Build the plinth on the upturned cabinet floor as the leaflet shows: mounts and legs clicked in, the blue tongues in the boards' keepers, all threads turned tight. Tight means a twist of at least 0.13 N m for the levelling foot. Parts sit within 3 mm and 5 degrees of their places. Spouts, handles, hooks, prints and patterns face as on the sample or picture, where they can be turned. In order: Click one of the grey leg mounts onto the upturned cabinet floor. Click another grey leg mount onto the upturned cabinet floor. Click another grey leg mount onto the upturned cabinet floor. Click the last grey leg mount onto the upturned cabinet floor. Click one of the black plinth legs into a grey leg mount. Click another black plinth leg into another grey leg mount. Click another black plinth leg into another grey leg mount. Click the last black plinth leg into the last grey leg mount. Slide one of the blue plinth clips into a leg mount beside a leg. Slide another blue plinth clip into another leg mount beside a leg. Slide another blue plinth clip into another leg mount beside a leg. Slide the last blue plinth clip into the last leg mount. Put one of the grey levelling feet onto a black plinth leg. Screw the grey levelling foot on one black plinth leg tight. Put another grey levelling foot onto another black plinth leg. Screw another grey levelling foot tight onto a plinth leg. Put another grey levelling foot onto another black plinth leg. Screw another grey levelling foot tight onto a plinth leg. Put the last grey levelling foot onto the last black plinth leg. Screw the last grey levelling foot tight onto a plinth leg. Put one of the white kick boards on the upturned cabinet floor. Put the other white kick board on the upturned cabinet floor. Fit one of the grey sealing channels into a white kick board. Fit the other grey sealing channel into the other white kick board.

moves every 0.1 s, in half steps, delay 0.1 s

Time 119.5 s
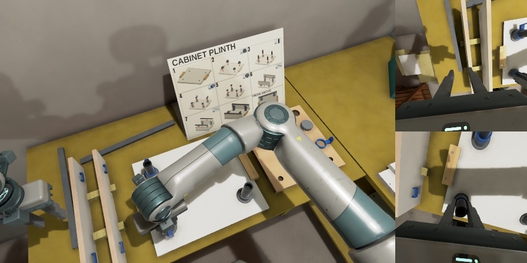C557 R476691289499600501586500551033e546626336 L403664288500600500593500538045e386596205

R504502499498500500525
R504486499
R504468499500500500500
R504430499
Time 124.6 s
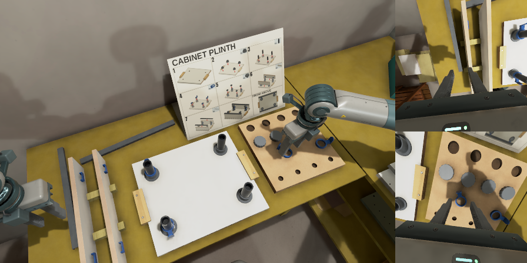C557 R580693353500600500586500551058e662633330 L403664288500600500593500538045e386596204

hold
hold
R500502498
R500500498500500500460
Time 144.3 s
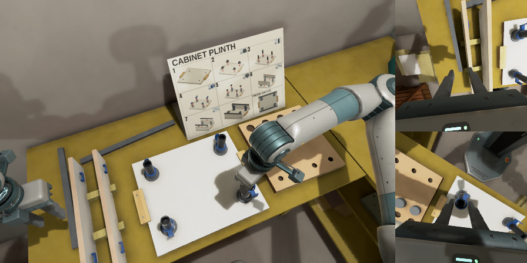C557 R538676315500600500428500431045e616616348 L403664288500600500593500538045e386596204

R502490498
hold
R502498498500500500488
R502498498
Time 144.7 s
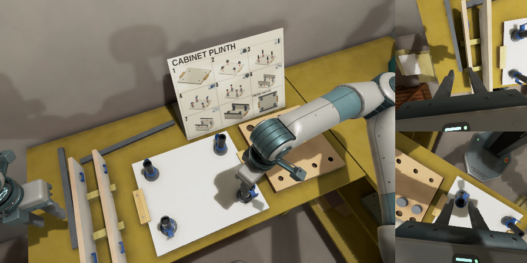C557 R538674315500600500428500431045e616614348 L403664288500600500593500538045e386596204

hold
hold
R502500498
R502508498
R502518498e502506500
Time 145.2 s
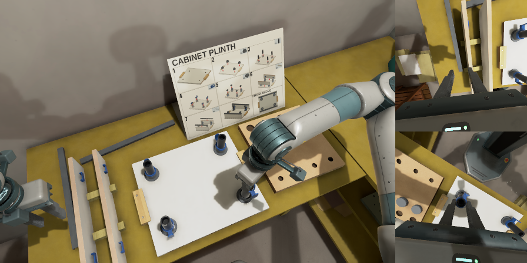C557 R538674315500600500428500431033e616614348 L403664288500600500593500538045e386596204

R502528498e502516502
R504536499e504524503
R504552499e501538504
R504568499e501548504
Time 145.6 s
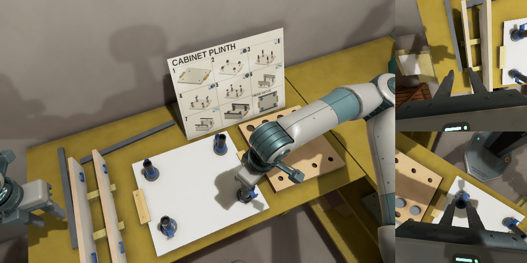C557 R538679314500600500428500431033e616617348 L403664288500600500593500538045e386595204

R504572501e500548502
R504570499 Le501502504
R504562499
R504556499
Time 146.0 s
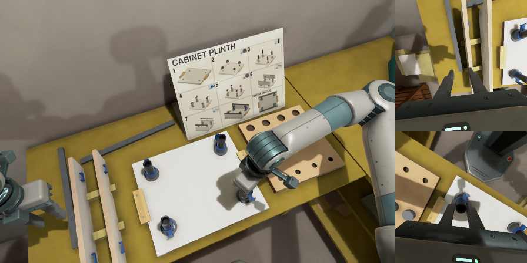C557 R538687314500600500428500431033e616621349 L403664288500600500593500538045e386596204

R504552499
R504544499
R504538501
hold
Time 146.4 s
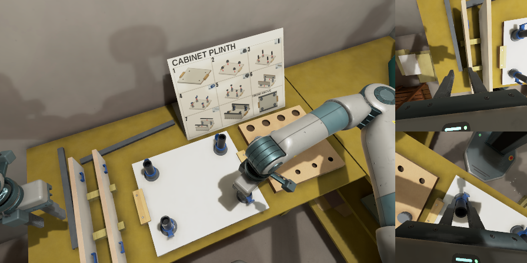C557 R538691314499600501428500431033e616625349 L403664287500600500593500538045e386596204

hold
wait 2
R504518499
R504502499500500500528
R504492499
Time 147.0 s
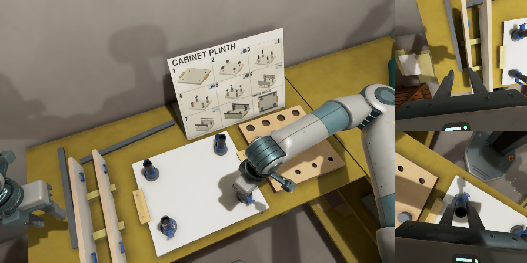C557 R538691314500600500428500431033e616625349 L403664288500600500593500538045e386596205

R502480498
R503452496
R503438496
R502430498
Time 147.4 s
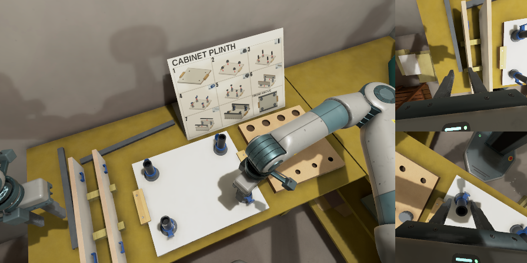C557 R538689315500600500428500431061e616623349 L403664288500600500593500538045e386596204

R502430500
R502442500
R502458498498494500500
R502476498500466500500
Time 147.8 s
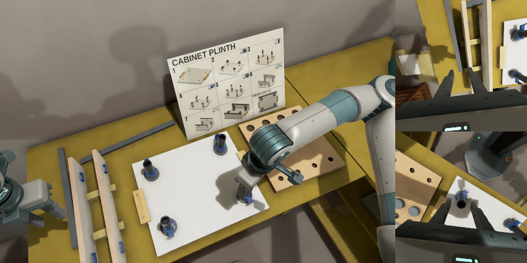C557 R538678315500600500428500431061e616616348 L403664288500600500593500538045e386596204

R502488498500434500500
R502496498500410500500
R502500498500400500500e496512501
R502500500500396500500
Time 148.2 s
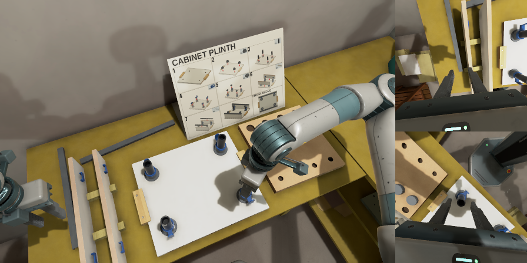C557 R538675314500600500450500413061e616616348 L403664288500600500593500538045e386596204

R502498500500400500500
R505488505500422500500
R508480512500448500500
R516480532500460500500
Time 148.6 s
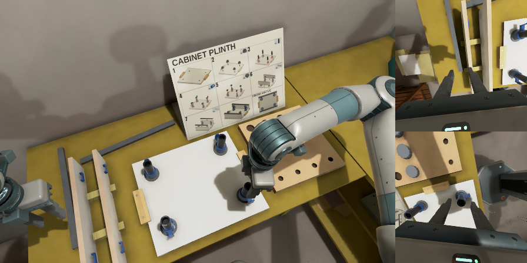C557 R538675315500600500503500400061e615618349 L403664288500600500593500538045e386596204

R523486554500460500500
R530496570500456500500
R532502574500452500500
R533508576502452500500
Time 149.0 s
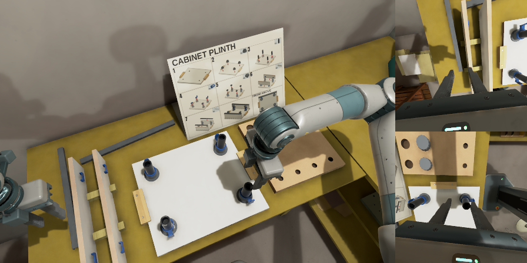C557 R541672322500600500527500404061e621619348 L403664288500600500593500538045e386596204

R533512576502450500500
R531516576502450500500
R533518576502450500500
R531520576500450500500
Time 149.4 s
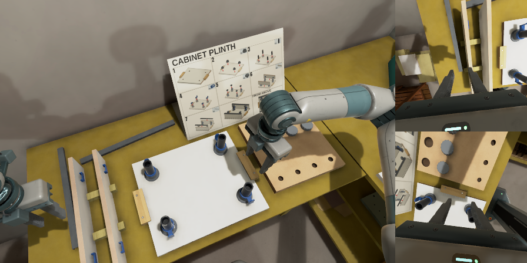C557 R546674335500600500552500415061e629623346 L403664288500600500593500538045e386596204

R531520576500450500500
R532520574502450500500
R532522574502450500500
R532524574502450500500e520510494
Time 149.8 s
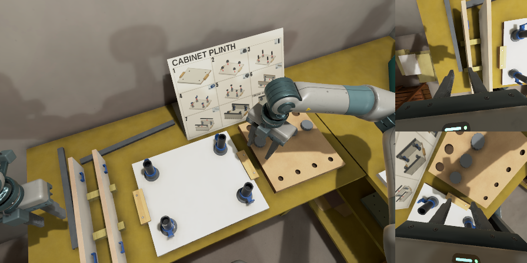C557 R551677347500600499574500433061e634627344 L403664288500600500593500538045e386596204

R530528572502452500500
R529536567502456500500
R525542558502464500500
R518544541502476500500
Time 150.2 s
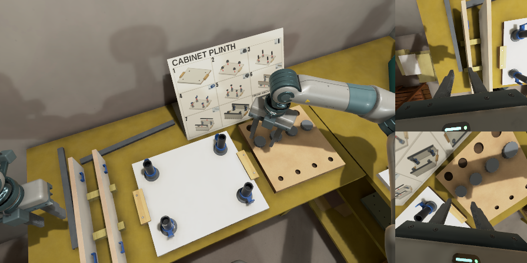C557 R556683361500600499591500458061e639630343 L403664288500600500593500538045e386596204

R510538520
R505526507
hold
hold
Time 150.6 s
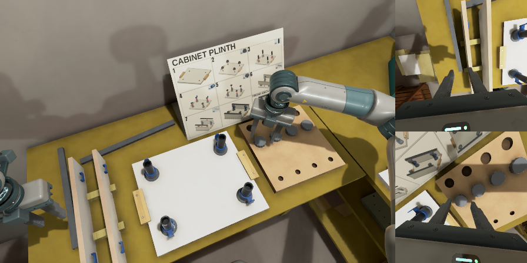C557 R557689365500600500594500465061e639632343 L403664288500600500593500538045e386596204

hold
hold
R502506498
R500514498
R500528498
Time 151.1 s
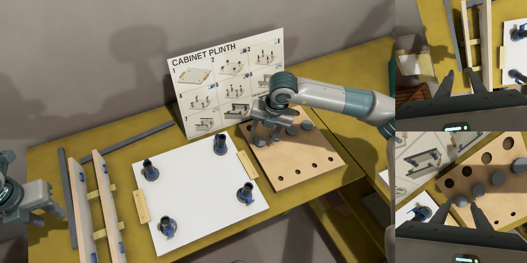C557 R557690365500600500594500465061e639633342 L403664288500600500593500538045e386596204

R500534498
R500534498
R500526498
R502516498
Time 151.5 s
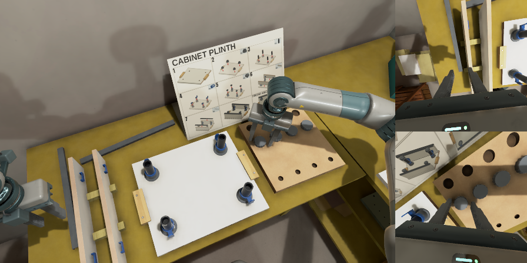C557 R557695365500600500594500465061e639635342 L403664288500600500593500538045e386596204

R502508498
hold
R500500498500500500460
R500498498500500498460
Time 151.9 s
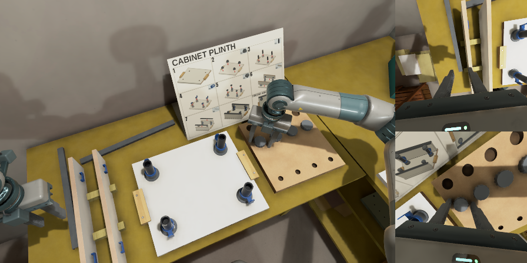C557 R557697365500600500594500465058e640636342 L403664288500600500593500538045e386596204

R500498498500500498460
R502498498500500500490
R502498498500500500490
R502498498500500500490
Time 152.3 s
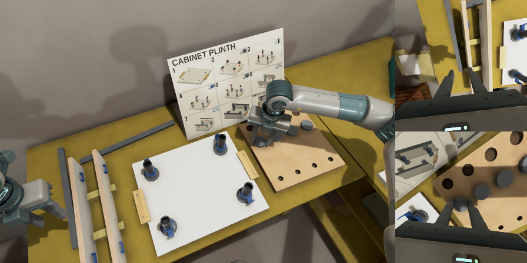C557 R557697365500600500594500465044e639636342 L403664288500600500593500538045e386596204

hold
hold
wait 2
R502486500
R500470498500498500500
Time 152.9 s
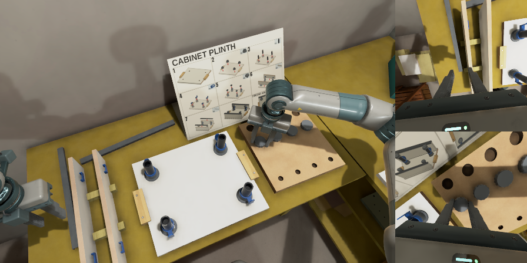C557 R557697365500600500594500465043e639636342 L403664288500600500593500538045e386596204

R498442498500490500500
R493420496500480500500
R481404492500468500500
R466402487500458500500
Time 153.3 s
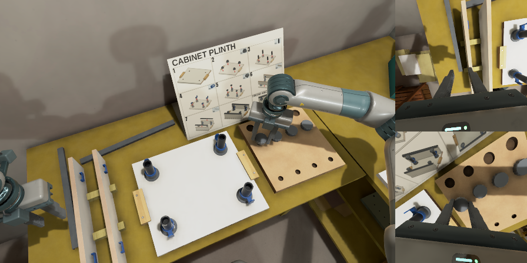C557 R557690365500600500595500469043e638633343 L403664288500600500593500538045e386596204

R445408480500454500500e443442519
R428420475500452500500e430434520
R414438472500452500500e420442520
R405454468500452500500e408454520
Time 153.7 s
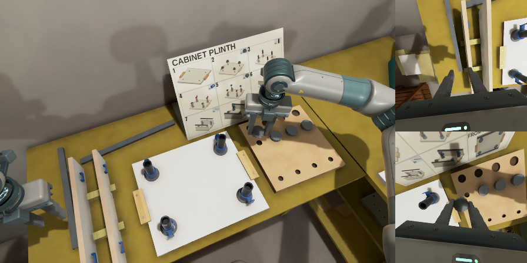C557 R549675362500600500600500494043e631624346 L403664288500600500593500538045e386596204

R399470467500452500500
R395478466500452502500
R393484465500450502500
R393488463500450502500
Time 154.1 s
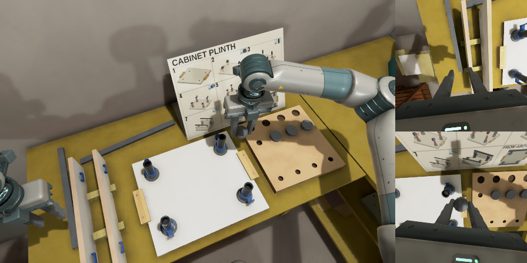C557 R533669357501600500598499521043e615618349 L403664288500600500593500538045e386596204

R393488463500450502500e395478503
R393488463502452502500e396464497
R395488464502452500500e395466492
R395488466502452500500e392480490
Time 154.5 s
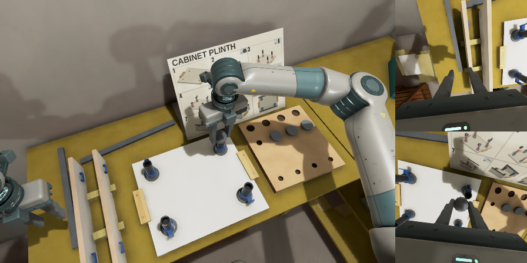C557 R515667352500600500588500547043e598614349 L403664288500600500593500538045e386596204

R395490466500452500500e391490485
R395490466500452502500
R395488466500452502500
R395488464502452502500
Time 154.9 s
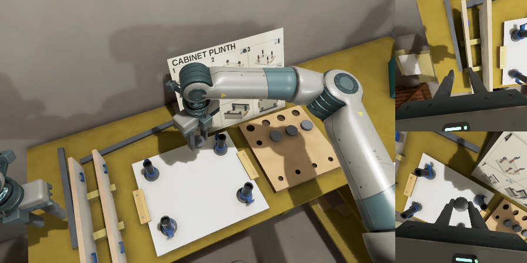C557 R497665346501600500572500570043e581611347 L403664288500600500593500538045e386596204

R393488463502452502500
R393492463502452502500
R393494465502452502500
R395500466502452500500
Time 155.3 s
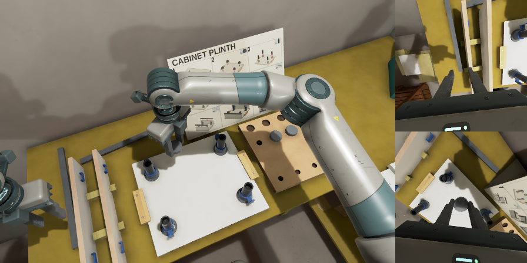C557 R479664340500600500550500587043e563610342 L403664288500600500593500538045e386596204

R403512467500454500500
R414526470500460500500
R441534480502472502500
R468534489502486502500
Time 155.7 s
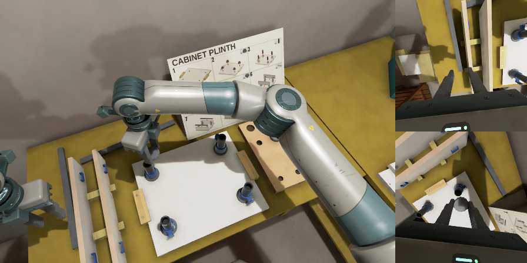C557 R461666335501600500524500597043e544612333 L403664288500600500593500538045e386596204

R489524496
hold
hold
hold
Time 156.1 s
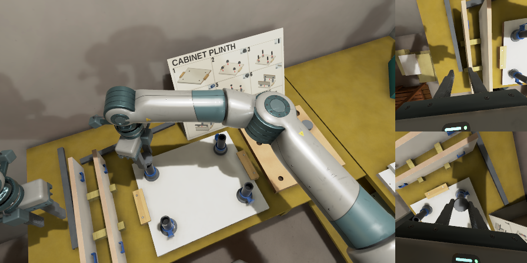C557 R458670334500600500520500598043e543614333 L403664288500600500593500538045e386596204

hold
hold
R504502499500496500500
R504508499500490500500
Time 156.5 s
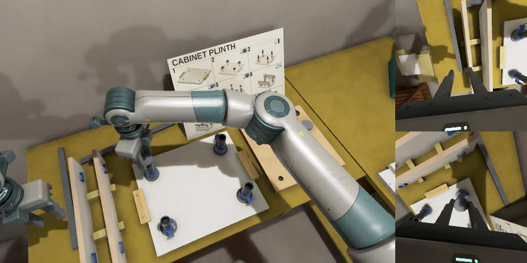C557 R458671334500600500520500598043e542614333 L403664288500600500593500538045e386596204

R504514499500480500500
R502516498500472500500
R502518498500476500500
R502518498500494500500
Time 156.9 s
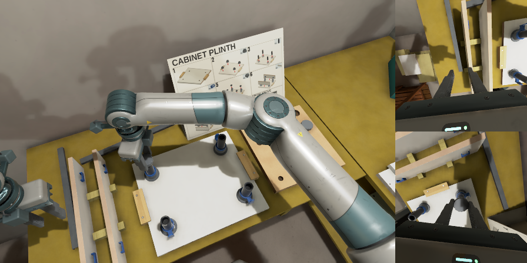C557 R458673334500600500509500600043e543615333 L403664288500600500593500538045e386596204

R503514496500538500500
R504506499500584500500
R504504499500618500500
R504504499500634500500
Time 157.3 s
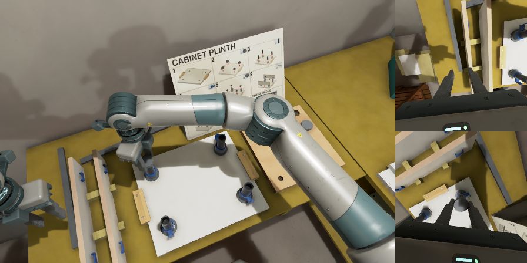C557 R458675334500600500532500595043e543616333 L403664288500600500593500538045e386596204

R502504498500640500500
R502504498500642500500
R502504498500644500500
R502504498500644500500
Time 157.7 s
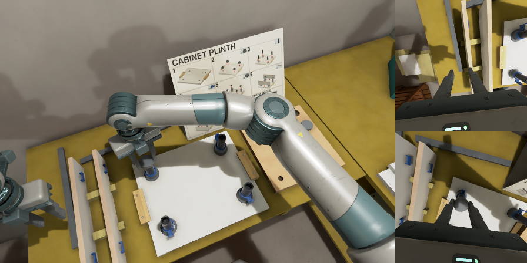C557 R458675334500600500593500536043e543615333 L403664288500600500593500538045e386596204

R502504498500642500500
R504504499500642500500
R504504499500642500500
R502504498500642500500
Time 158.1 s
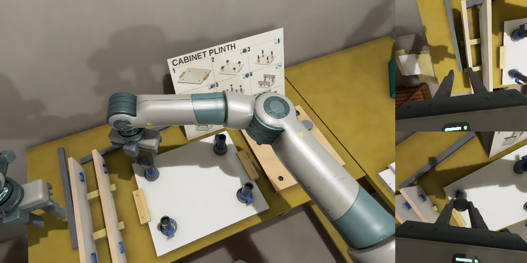C557 R458675334500600500595500468043e543615333 L403664288500600500593500538045e386596204

R502504498500642500500
R502504498500644500500
R502504498500644500500
R502504498500642500500
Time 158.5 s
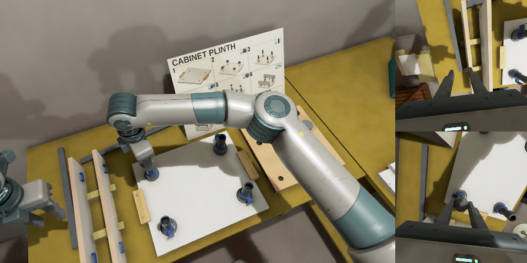C557 R458675334500600500543500410043e543614333 L403664288500600500593500538045e386596204

R502504498500642500500
R502504498500642500500
R502504498500642500500
R502504498500642500500
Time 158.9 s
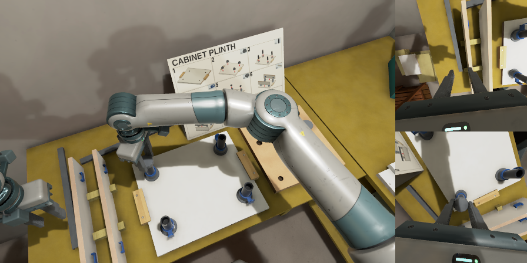C557 R458675334500600500466500406043e543612333 L403664288500600500593500538045e386596204

R502504498500644500500
R502504498500644500500
R502504498500642500500
R502502498500642500500
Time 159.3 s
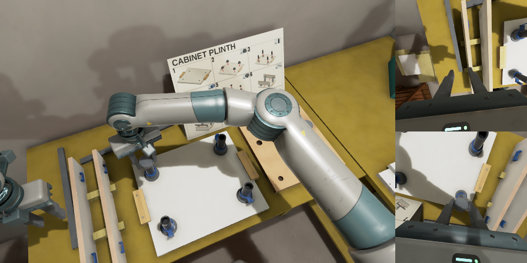C557 R458675334500600500409500459043e543611333 L403664288500600500593500538045e386596204

R502502498500642500500
R502502498500642500500
R502502498500642500500
R502502498500644500500
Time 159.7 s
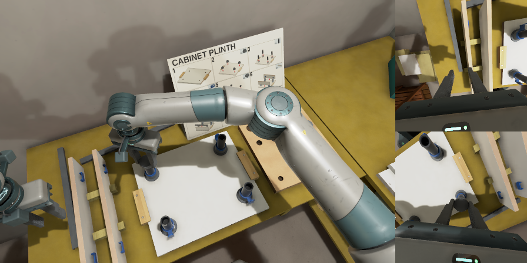C557 R458675334500600500407500536043e543609332 L403664288500600500593500538045e386596204

R504502499500644500500
R504502499500636500500
R502502498500598500500
R502502498500556500500
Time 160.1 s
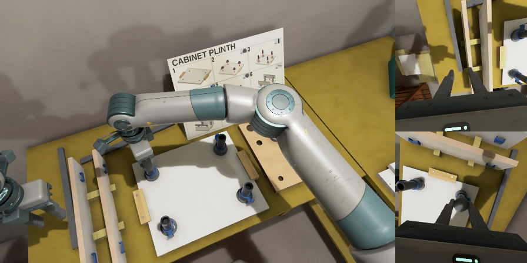C557 R458675334500600500458500591043e543606332 L403664288500600500593500538045e386596204

hold
hold
hold
hold
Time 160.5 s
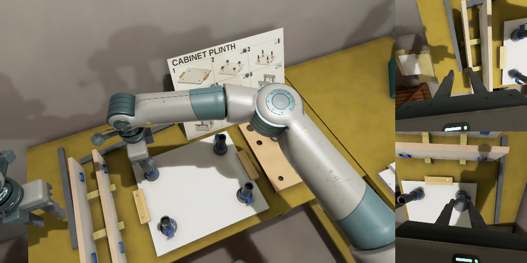C557 R458675334500600500473500596043e543605332 L403664288500600500593500538045e386596204

R504502499500500500510
hold
hold
R502498498
R502496498500476500500
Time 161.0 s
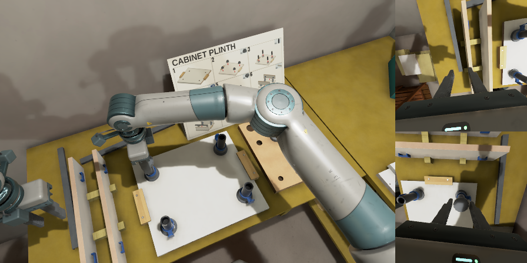C557 R458676334500600500473500596053e543606332 L403664288500600500593500538045e386596204

R502496498500432500500
R502498498500390500500
R502498498500366500500
R502498498500358500500
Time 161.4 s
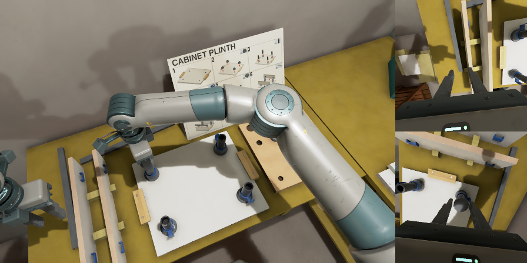C557 R458676334500600500446500584053e543607332 L403664288500600500593500538045e386596204

R502498498500354502500
R502498498500352502500
R504498499500352500500
R502498498500352500500
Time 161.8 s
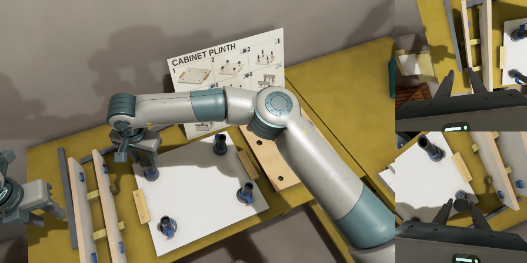C557 R458676334500600500402500519053e543609333 L403664288500600500593500538045e386596204

R502496498500352500500
R502498498500352500500
R504498499500352500500
R502498498500354502500
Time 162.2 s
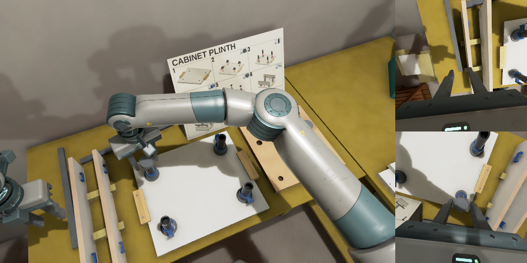C557 R458676334501600500420500440053e543611333 L403664288500600500593500538045e386596204

R502498498500354502500
R502498500500354502500
R502496498500352500500
R502496498500352500500
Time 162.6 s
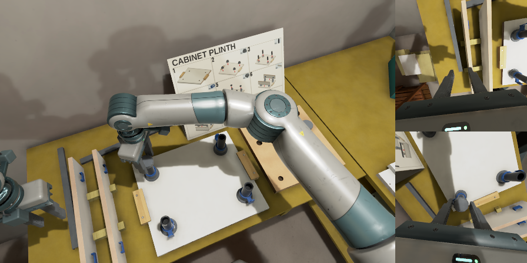C557 R458676334500600500501500400053e543613333 L403664288500600500593500538045e386596204

R502498498500352500500
R504498499500352500500
R504498499500352500500
R502498498500352500500
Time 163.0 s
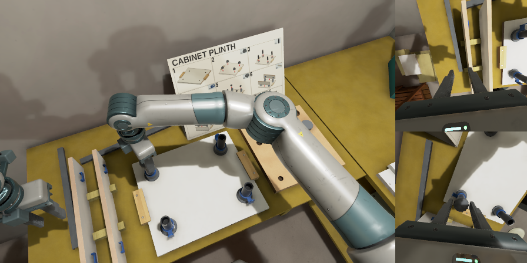C557 R458675334500600500575500434053e543615333 L403664288500600500593500538045e386596204

R502498498500352500500
R502498498500352500500
R502498498500352500500
R502496498500354500500
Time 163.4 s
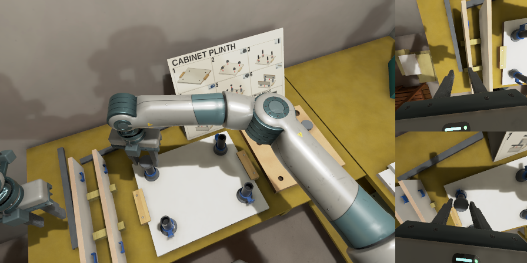C557 R458675334500600500600500501053e543616333 L403664288500600500593500538045e386596204

R502496498500354500500
R502496498500378500500
R504498499500422500500
R504498499500462500500
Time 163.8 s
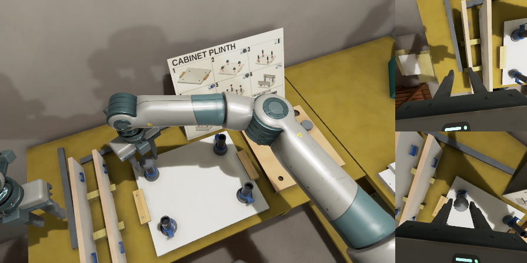C557 R458675334500600500569500573053e543616333 L403664288500600500593500538045e386596204

hold
R502498498500496500488
hold
hold
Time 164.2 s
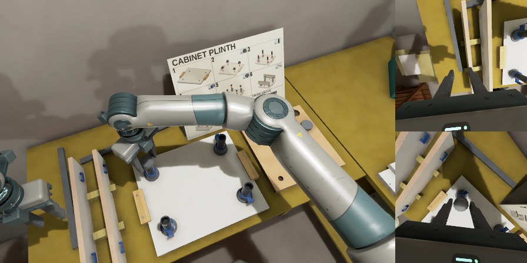C557 R458675334500600500556500583048e543617333 L403664288500600500593500538045e386596204

hold
R502498498500526502500
R502498498500570502496
R502498498500610500500
